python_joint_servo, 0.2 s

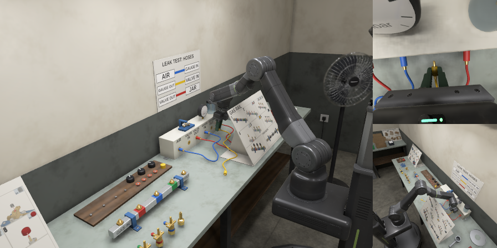R joints 19 49 66 5 53 -21, 652 -250 51, 22 0 -98, 0 -100 0, 13. Torso joints 390. Base. Camera -152 1133 742, 56 -74 -38, -81 -59 -5
arm.servo_j([0.323, 0.849, 1.157, 0.088, 0.926, -0.367])
arm.gripper.move(0.013)
torso.move(0.390)
base.move(0.000, 0.000, 0.000)

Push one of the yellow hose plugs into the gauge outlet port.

arm.servo_j([0.322, 0.850, 1.156, 0.088, 0.925, -0.366])
arm.gripper.move(0.000)
